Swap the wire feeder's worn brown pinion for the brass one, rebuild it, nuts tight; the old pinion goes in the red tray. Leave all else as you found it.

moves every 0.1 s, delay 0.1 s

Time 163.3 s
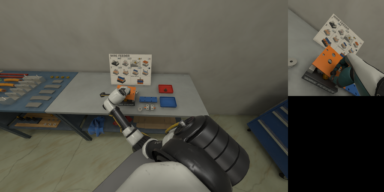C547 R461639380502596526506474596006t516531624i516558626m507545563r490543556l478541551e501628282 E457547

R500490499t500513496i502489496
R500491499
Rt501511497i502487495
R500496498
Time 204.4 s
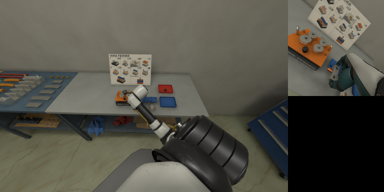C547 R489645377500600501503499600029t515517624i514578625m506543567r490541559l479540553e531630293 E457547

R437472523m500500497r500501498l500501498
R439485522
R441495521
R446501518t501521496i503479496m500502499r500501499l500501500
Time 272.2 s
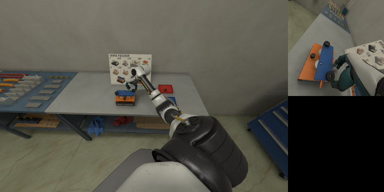C547 R475640400500600500407500537043t509517624i524575625m507574625r490540566l479539560e530610323 E457547

R491498487t506499500
R489499491t504502500
R488499497t502505500
R488498502t501506500
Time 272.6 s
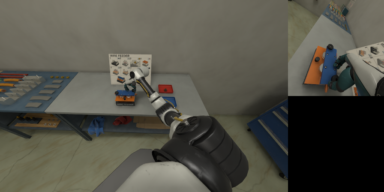C547 R472641396500600500407500537048t516512625i524575625m507574625r490540566l479539560e530612321 E457547

R488498506t500508500
R491498510t498510499
R496498512t495511499
R502498514t492510499
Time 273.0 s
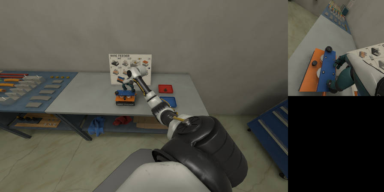C547 R467641399500600499407500537044t523516625i524575625m507575625r490540566l479539560e525611323 E457547

R508499513t490506499
R513499511t489500500
R515499505t491495500
R516499499t493492501
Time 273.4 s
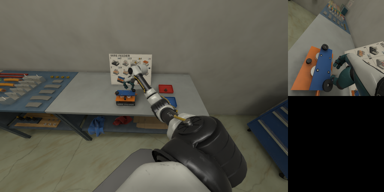C547 R470640403500600500407500537030t514529623i524575625m507575625r490540566l479539560e524608325 E457547

R515499498t497490501
R514499503t500489502
R511498502t503493501
R510497493t505498500
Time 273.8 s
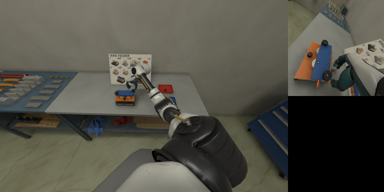C547 R475641404500600500407500537041t510519624i524575625m507575625r490540566l479539560e528608325 E457547

R508498483t504501500
R504498478
R501498482t501501500
R499498490
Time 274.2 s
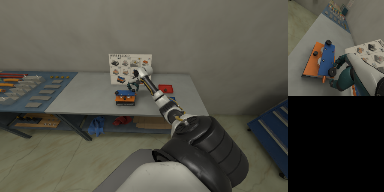C547 R478640398500600500407500537041t514519624i524575625m507574625r490540566l479539560e535610323 E457547

hold
hold
hold
hold
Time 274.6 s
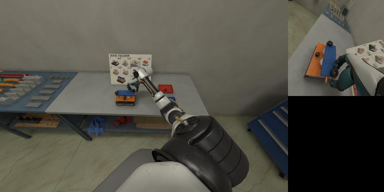C547 R478640397500600500407500537040t515519624i524575625m507575625r490540566l479539560e537611321 E457547

hold
Rt500511500i500489500m500489500
Ri500488500
Rt500511500i499488500m500488500
Rt501502499i499499499m500499499l500500499
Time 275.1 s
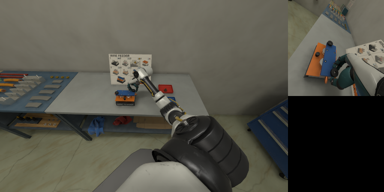C547 R478640397500600500407500537025t515527624i524566625m507567625r490540566l479539560e537611322 E457547

Rt502515495i499495497m499494496r500500498l500500498
Rt503528489i498489495m499488493r500500497l500500497
Rt503532487i498485495m499485493l501500497
Rr500500497
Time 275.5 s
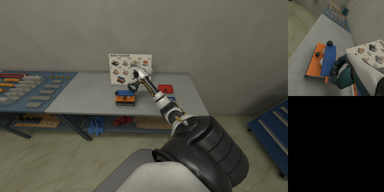C547 R478641397500600500407500537021t515529624i524565624m506566624r491540564l479539558e537611322 E457547

R500498499500504500500i498484495m499484493r499500497l501501497
R500498499500512500500m500484494
R500498498500519500500r500500497l500500498
R500498498500525500500t503531487l500500498
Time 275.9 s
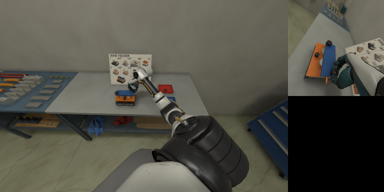C547 R478641397500600500410500544020t515530624i525564625m506565624r490540561l479540555e537612321 E457547

R500498498500529500500r500501497l500500498
R500498498500532499500
R499498498500533499500
R499498498500534499500t505531487m498483492r500501499l500501499
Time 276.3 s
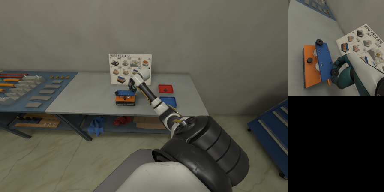C547 R478641397500600500434500575020t514530623i525564625m507566625r490541558l479540552e534618315 E457547

R499498499501533500500
R499498499501530500500
R500498499500527499500t506531487i497486495m499483493r499501499l500501499
R500498499500524499500
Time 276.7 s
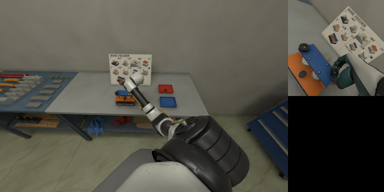C547 R478641397499600500475500597020t514530624i525563625m506566625r490542557l478541551e523621309 E457547

R500498499500521499500
R500498499500519500500
R500498499500519500500
R500498499500519500500
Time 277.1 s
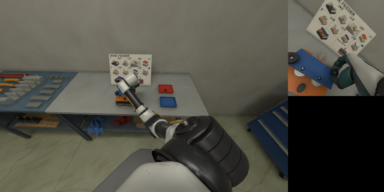C547 R478641397500600500507500600020t514529624i524563625m506565625r490542556l478541551e514621308 E457547

R500498499500519499500
R500498499500519500500
R501498499500520500500
R501498499500520500500
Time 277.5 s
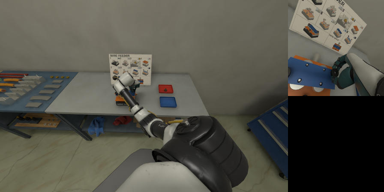C547 R478641397500600500534500594020t513530624i524563625m506565625r490542556l478541551e508619308 E457547

R501498499500519499500
R501498499500519499500
R501498499500517500500
R501498499500512500500
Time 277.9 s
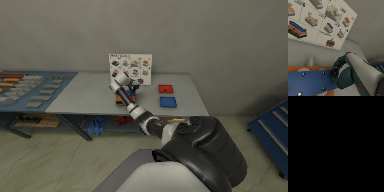C547 R478641397500600500558500581020t513529624i524563624m506566625r490542556l478541551e502615310 E457547

R501498499500508500500t508532487r500501500
R501498499500507500500
R501498499500507500500
R501498498500506500500t510532486
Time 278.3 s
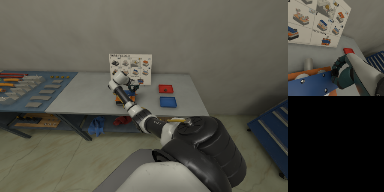C547 R478641397500600500569500572020t512529624i524562624m506566625r490543556l478541551e499613311 E457547

R501498498500506500500
R501498499500507500500
R501498499500507500500
R501498499500507500500
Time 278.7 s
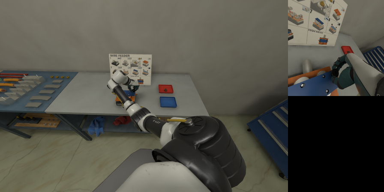C547 R478641397500600500575500566020t512529624i525562624m506566625r490543556l478541551e497611312 E457547

R501498499500507500500
R501498499500507500500
R501497498500505500500
Rt511532486
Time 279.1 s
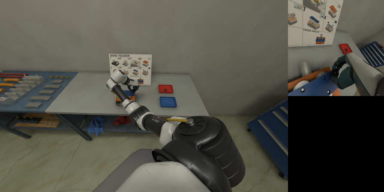C547 R478641398500600500581500558020t512529624i525562624m506566625r490543556l478541551e496609314 E457547

hold
hold
R501497499t506517495i498493498m500491497
R501496499t499500500i500499500m500499500
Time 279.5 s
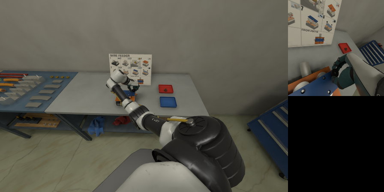C547 R478641397500600500582500557020t512529624i525562624m506566625r490543556l478541551e496609313 E457547

R501495499t500498500i500502500m500502500
R502493498t501497500i500504500m500504500
R506488493500497500500t502491500i500511500m500511500r500499502l500499501
R511483488500492500500t503477499i500524500m500521500r500500504l501498505
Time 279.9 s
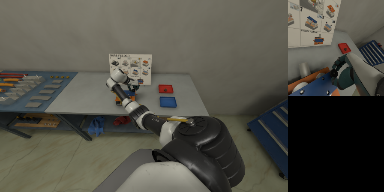C547 R478639397500600500582500557028t512525624i525566625m506569625r490543556l478541551e495609314 E457547

R518477481500486500500t503478500i499521501m500518500r500499504l500499504
R524472476500482500500t502487500i499513500l500499503
R529473471500479500500t501497500r500497504l501499504
R533481469500476500500
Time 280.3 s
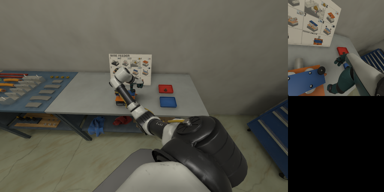C547 R487629390500600500569500573070t515503624i524588625m506589625r490542561l478539555e504616310 E457547

R536488465499473500500t500501500r500499504l501500503
R536492465500473500500
R534495467500475500500l500500501
R526498474499480500500r500500501l500500501
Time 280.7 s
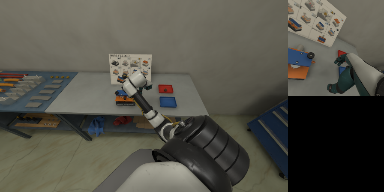C547 R501625376500600501537499593070t515504624i524589625m506589625r490540565l479539559e528625304 E457547

R516498481499486500500
R506498490499493500500
hold
R498499500500500500500
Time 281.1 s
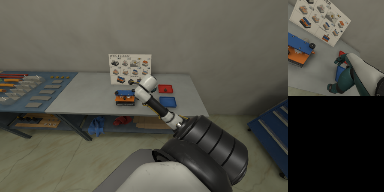C547 R507625370500600500520500598070t515504624i524589625m506589625r490540566l479539560e552622302 E457547

hold
hold
hold
hold
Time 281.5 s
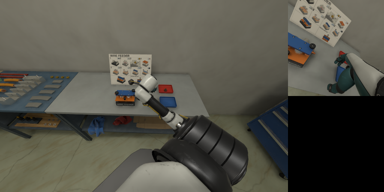C547 R508625370500600500520500598070t515504624i524589625m506589625r490540566l479539560e553622302 E457547

R498499499
R497499499
hold
hold
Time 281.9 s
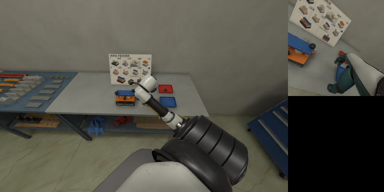C547 R507625370500600500520500598070t515504624i524589625m506589625r490540566l479539560e553622302 E457547

hold
hold
hold
hold
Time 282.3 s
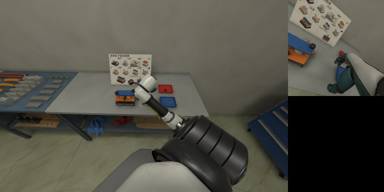C547 R507625370500600500520500598070t515504624i524589625m506589625r490540566l479539560e552622302 E457547

hold
hold
hold
hold
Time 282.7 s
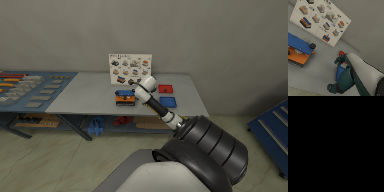C547 R507625370500600500520500598070t515504624i524589625m506589625r490540566l479539560e552622302 E457547

done
